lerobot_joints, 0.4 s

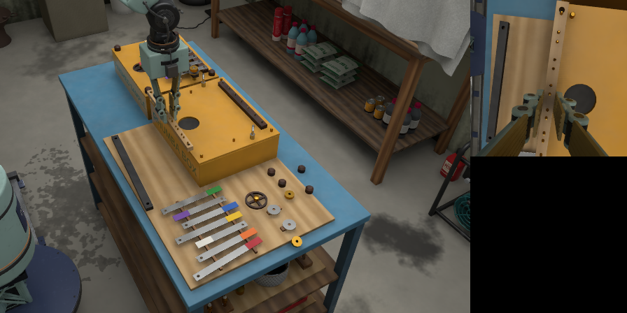R joints 12 20 115 0 45 -100, 642 -132 178, -1 0 -100, 100 -3 -1, 18. Torso joints 17. Base. Camera 206 -1215 1072, 39 62 -68, 86 -51 3
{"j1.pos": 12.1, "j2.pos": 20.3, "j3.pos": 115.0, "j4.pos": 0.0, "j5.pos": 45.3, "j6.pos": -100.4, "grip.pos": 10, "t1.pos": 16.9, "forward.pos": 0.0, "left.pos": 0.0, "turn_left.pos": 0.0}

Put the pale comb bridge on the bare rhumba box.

{"j1.pos": 10.8, "j2.pos": 27.1, "j3.pos": 101.0, "j4.pos": 0.2, "j5.pos": 52.1, "j6.pos": -100.3, "grip.pos": 7, "t1.pos": 16.8, "forward.pos": -0.1, "left.pos": 0.2, "turn_left.pos": 0.0}
